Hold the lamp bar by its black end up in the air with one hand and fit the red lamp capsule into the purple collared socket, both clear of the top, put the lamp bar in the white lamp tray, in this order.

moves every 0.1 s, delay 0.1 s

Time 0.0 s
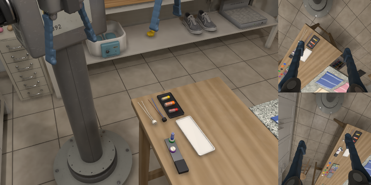C545 R459597389500600500564500577124e400557335 L528605444500600500564500577124e558543522

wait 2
L502499500500498501500
L505498501499495501500
L510497502498490502500e498504511
L514495503498486503500e497505516
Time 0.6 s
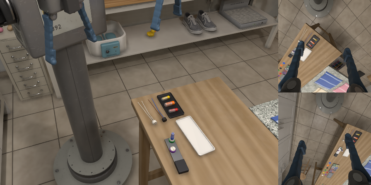C545 R459597389500600500564500577124e400557335 L529605444499600500561501579124e558543522

L518494504497482505500e496507519
L522493505496478507500e496510523
L526493506495474508500e495514526
L529493507495471510500e495518528
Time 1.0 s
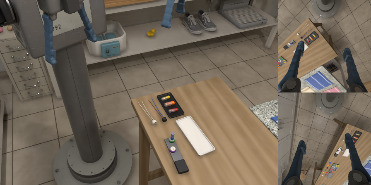C545 R459597389500600500564500577124e400557335 L535603445493600495542508590124e557546529

L531494509495468512500e495522529
L533496510495466514500e495527529
L535499511494465516500e496532528
L536502510494464519500e497536526
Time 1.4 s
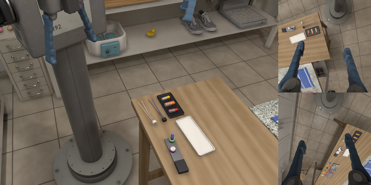C545 R459597389500600500564500577124e400557335 L548601449480596482497518598124e555556542

L535506509495464522500e498541523
L534510507496465525500e499545518
L532514504496466527500e501548512
L530519500497468529500e503551506
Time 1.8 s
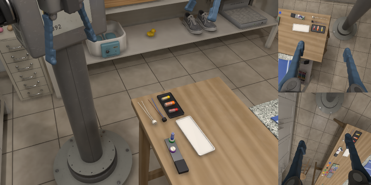C545 R459597389500600500564500577124e400557335 L560603451464586465451515586124e555572549

L526523494499470531500e506552498
L522527486501473532500
L518529479503476533500e511550482
L513530471505480533500e513548474
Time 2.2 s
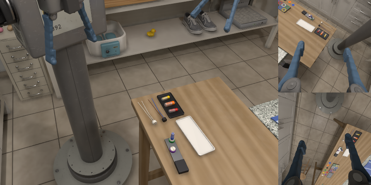C545 R459597389500600500564500577124e400557335 L567611448450572451426494567124e556585548

L509530464507483533500e515544466
L503529457509487532500e516538460
L499526452511490530500e516531455
L494523449513492527500e516523451
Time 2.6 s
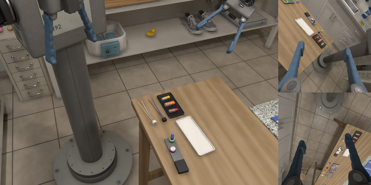C545 R459597389500600500564500577124e400557335 L570621436435554446424457549124e561601537

L491520447515494524500e515516449
L488517447516496521500e514510447
L487514448517497518500e513504447
L486510450518498514500e511498448
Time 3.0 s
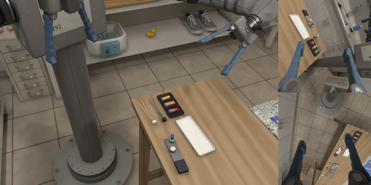C545 R459597389500600500564500577124e400557335 L566627418424543451438429534124e566608519

L486507453518498511500e509493450
L486505457517499508500e507489454
L488503462517499506500e505486458
L490501466516498504500e504484462
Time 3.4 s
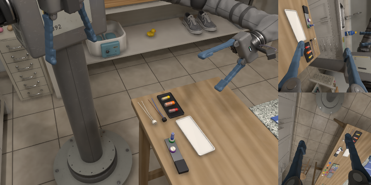C545 R459597389500600500564500577124e400557335 L561630400419543460449415514124e569605497

L492500471514498502500e502484467
L493499475513498501500e501484472
L495499480511498500500e501486476
L496498484509498499500e500488481
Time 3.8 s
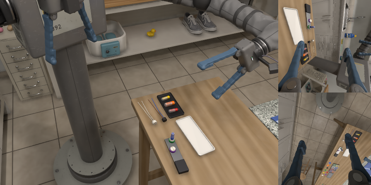C545 R459597389500600500564500577124e400557335 L558630392418546466451413500124e570601488

L498499489506499499500e500491486
L498499492504499499500e500493491
hold
hold
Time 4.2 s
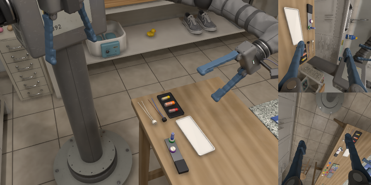C545 R459597389500600500564500577124e400557335 L557630388419550468450414493124e569598482

L500500500
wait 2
R502502499500503500460 L500500500500500500460
R505504497500507500460 L500500500500500500460
R509508495500512500460 L500500500500500500460
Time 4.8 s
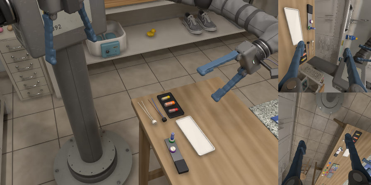C545 R460597388500600500565500576124e400557335 L557630388420550468450414492124e570597482

R513511493500517500500
R516513491500521500460 L500500500500500500460
R517514491500523500460 L500500500500500500460
R518514490500524500464 L500500500500500500460
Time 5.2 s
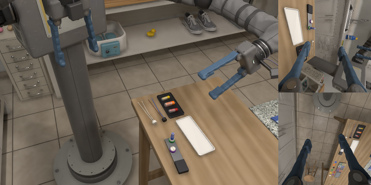C545 R463601386500600500578500563083e402560335 L557630388420550468449414492083e570597482

R518514490500524500500
R518514490499524499500
R518514491499524499500e511515499
R517514491499523499500
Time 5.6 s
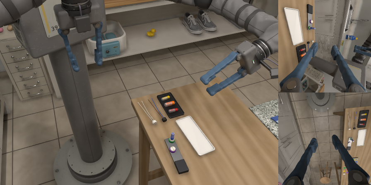C545 R470606383500600501592500538047e405563334 L557630388420550468449414492043e570597482

R517515490500523500500
R518515490500524500500
R518515491500524500500
R518514491500524499500
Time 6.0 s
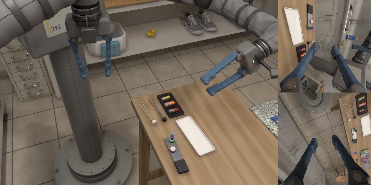C545 R476611379500600500600500507047e410569334 L557630388420550468449414492043e570597482

R518514490500524499500
R518514490500523499500
R518515490500523500500e511516502
R517515491499523500500
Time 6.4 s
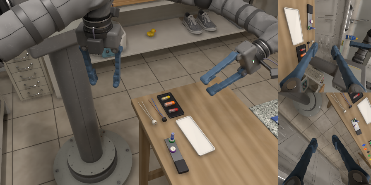C545 R482616376500600501598500482047e412573334 L557630388420550468449414492043e570597482

R517515491499524500500
R518514491499524500500
R518514490500524499500
R518514490500524499500
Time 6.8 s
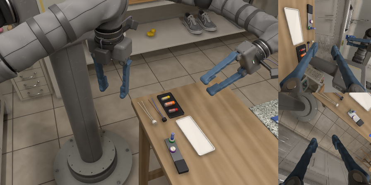C545 R488621372500600500589500455047e417577335 L557630388420550468449414492043e570597482

R518515490500524499500
R518515491500523500500
R517515490500523500500e511516505
R517514490499524500500e512516505
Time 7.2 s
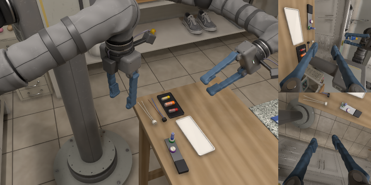C545 R494626369500600501573500431047e420582336 L557630388420550468449414492043e570597482

R517514491499524500500e510512505
R518514491499524500500e509506504
R518515491500523499500e509506505
R518514490500523499500e509509505
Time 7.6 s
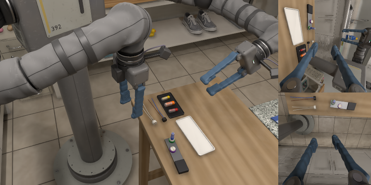C545 R501631365499600500547500412047e425586338 L557630388420550468449414492043e570597482

R517515490500524499500e510508505
R518514490499524500500e510505506
R518515490499524500500e511505506
R518514491499524500500
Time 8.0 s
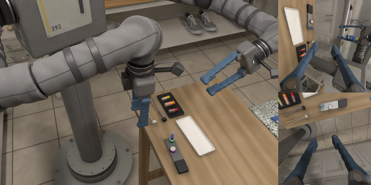C545 R506636362500600500523500403047e427588340 L557630388420550468449414492043e570597482

R518515491500523499500
R517514491500523499500e510507507
R518514490500523499500e511505507
R518514490499524500500
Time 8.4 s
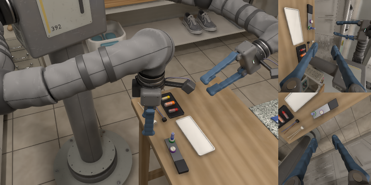C545 R513641358500600500492500400047e433591343 L557630388420550468449414492043e570597482

R518515491500524500500
R517515491500524500500e512505509
R517515490499524499500e512504509
R518514490499524499500
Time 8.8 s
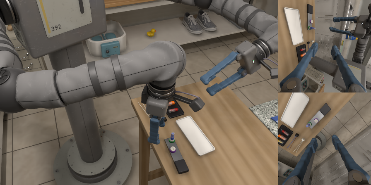C545 R519647354499600501463500407047e437593346 L557630388420550468449414492043e570597482

R518514490499523499500
R518514490500523500500e514503512
R518514490500524500500e515502512
R518514491499524500500
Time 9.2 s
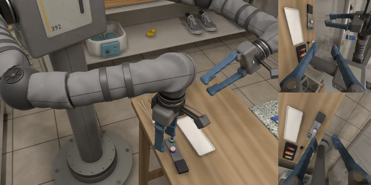C545 R524651351500600500442500419047e441594349 L557630388420550468449414492043e570597482

R517514492499522499500
R511510494499515499500
R506505496500508499500
hold
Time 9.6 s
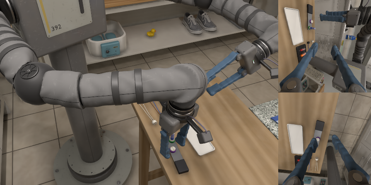C545 R530656348500600500422500437047e447596354 L557630388420550468449414492043e570597482

hold
R500500500
R501501499499501500500
R506505497500508500500
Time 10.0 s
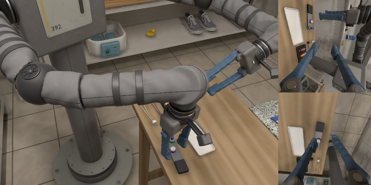C545 R530656348500600500421500439047e447596354 L557630388420550468449414492043e570597482

R512510494500516500500e513498513
R516513492500521500500
R517514491499523500500
R515517492499521500500
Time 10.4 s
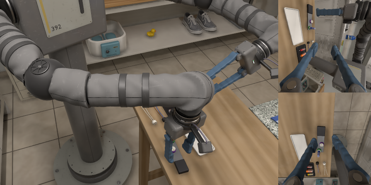C545 R534659346500600500411500454047e451596357 L557630388420550468449414492043e570597482

R513521493500517500500
R508521495500511500500
R505519497
R502512499499502499500
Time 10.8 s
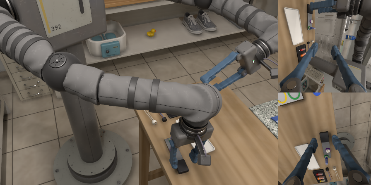C545 R538667343499600501404500472047e458598367 L557630388420550468449414492043e569597482

R501506500
hold
hold
hold
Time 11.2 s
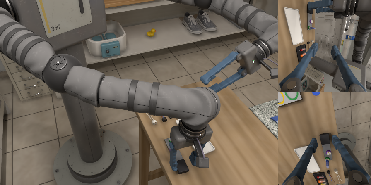C545 R538668343500600500404500473047e458599366 L557630388420550468449414492043e570597482

R500504500
R500508500500501500500
R500514500
R500517500
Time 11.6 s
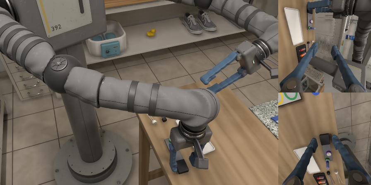C545 R538670343500600500404500473047e458599366 L557630388420550468449414492043e570597482

R500516500
R500512500
hold
R500503500
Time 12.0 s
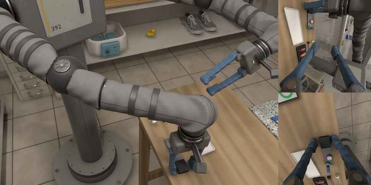C545 R538675343500600500404500473047e459602368 L557630388420550468449414492043e570597482

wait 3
R500500500500500500460
R500500500500500500460
R500500500500500500460
hold
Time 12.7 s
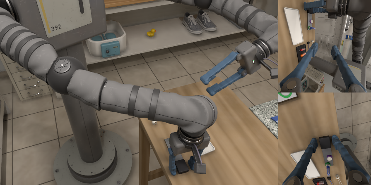C545 R538675343500600500404500473047e459602368 L557630388420550468449414492043e570597482

R500500500500500500460
R500500500500500500490
R500500500500500500490
R500500500500500500490
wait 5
R500494500
R500488500
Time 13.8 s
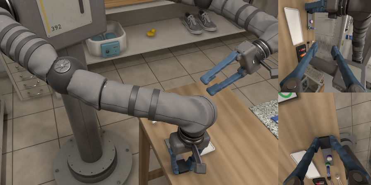C545 R538675343500600500404500473031e459602368 L557630388420550468449414492043e570597482

R500478501500499500500
R501473503500496499500 L501501500500500501500
R502473507499491498500 L501503500500500502500
R503479511498486497500 L501504499499500502500
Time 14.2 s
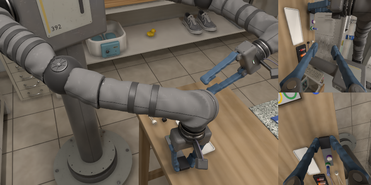C545 R538668344501600499404501471031e457599364 L557630388419550468450414492043e569597481

R503485514497482496500 L501505499499500503500
R504489516497479495500 L501506499499500503500
R505492517497478495500 L501506499499499503500
R505493517497478495500 L501506499499499503500
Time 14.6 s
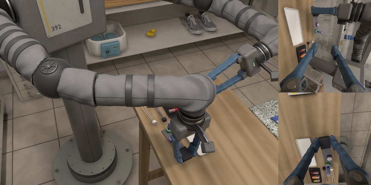C545 R540663349507600496413504451031e452598359 L557632387418547468453412493043e569599481

R505493518496478495500 L501506499499499504500
R505492517496478494500 L501506499499500504500
R505492517497477494500e491504492 L501506499499500504500
R505492517497477494500 L502506499499500503500
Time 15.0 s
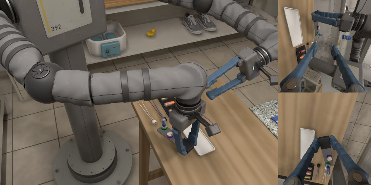C545 R542660355514599493429506429031e449599356 L558634387416542467457410494043e568601479

R505492518497477495500 L502506499499499503500
R506492518497478495500 L501506499499499503500
R505492518497478495500 L501506499499499503500
R505492518497478494500 L501507499499499503500
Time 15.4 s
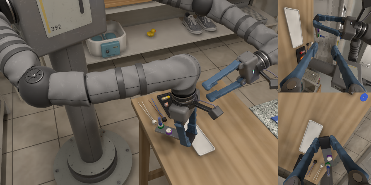C545 R544658360521598494449506414031e447599354 L558635387415539466460409494043e568603479

R505492518496478494500 L501506499499500503500
R505492518496478494500 L502506499499500503500
R505492518496477494500 L502506499499500504500
R505492518497477494500 L501507499499499504500
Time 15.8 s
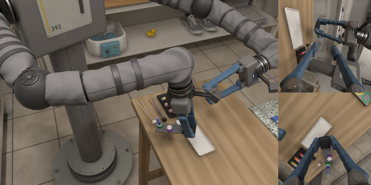C545 R546655367530595496477504403031e444599352 L559638386413535465464407495043e567605476

R505492518497478495500 L501507499499499503500
R505492519497478495500 L502506499499499503500
R505491518496478494500 L502505499498499503500
R505492518496477494500e498503499 L501506499498500504500
